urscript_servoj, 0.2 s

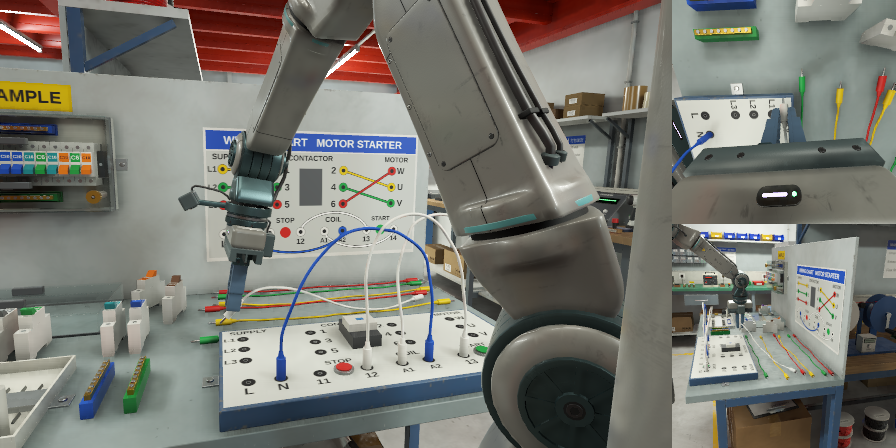R joints -36 19 -25 112 24 50 95, 496 155 80, 2 18 -98, 99 -13 -1, 10. Torso joints 473. Base. Camera -118 289 292, 88 -45 -14, -45 -89 2
servoj([-0.6317, 0.3396, -0.4427, 1.9472, 0.4128, 0.8714, 1.6561])
rq_move(232)
set_torso([0.473])
set_base([0.000, 0.000, 0.0000])

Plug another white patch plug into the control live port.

servoj([-0.8887, 0.3039, -0.5224, 1.9791, 0.0886, 0.9564, 2.0365])
rq_move(255)
set_base([0.000, 0.000, -0.0007])
